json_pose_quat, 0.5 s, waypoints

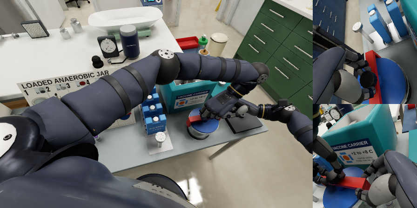R 522 -109 134, -57 67 -47, 76 65 0, 11, tips 15 28 124, 15 62 126, 7 45 62, -10 43 56, -22 42 51. L 471 -48 157, 0 1 -100, 80 -59 0, 28, tips 15 -22 125, 24 -66 126, 6 -66 126, -10 -43 56, -22 -42 51. Base. Camera 116 30 651, 52 24 -82, 42 -91 0
{"right": {"position": [0.522, -0.109, 0.134], "rotation": [0.468, -0.359, -0.778, -0.217], "gripper": 0.011, "thumb": [0.015, 0.028, 0.124], "index": [0.015, 0.062, 0.126], "middle": [0.007, 0.045, 0.062], "ring": [-0.010, 0.043, 0.056], "little": [-0.022, 0.042, 0.051]}, "left": {"position": [0.471, -0.048, 0.157], "rotation": [0.003, -0.893, -0.451, -0.001], "gripper": 0.028, "thumb": [0.015, -0.022, 0.125], "index": [0.024, -0.066, 0.126], "middle": [0.006, -0.066, 0.126], "ring": [-0.010, -0.043, 0.056], "little": [-0.022, -0.042, 0.051]}, "base": [0.000, 0.000, 0.000]}

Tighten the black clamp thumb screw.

{"right": {"position": [0.521, -0.109, 0.134], "rotation": [0.468, -0.358, -0.778, -0.217], "gripper": 0.000, "thumb": [0.016, 0.037, 0.122], "index": [0.016, 0.053, 0.123]}, "left": {"position": [0.471, -0.049, 0.157], "rotation": [0.002, -0.893, -0.450, -0.001], "gripper": 0.036, "thumb": [0.015, -0.018, 0.124], "index": [0.024, -0.070, 0.125], "middle": [0.006, -0.070, 0.125], "ring": [-0.011, -0.044, 0.055]}}
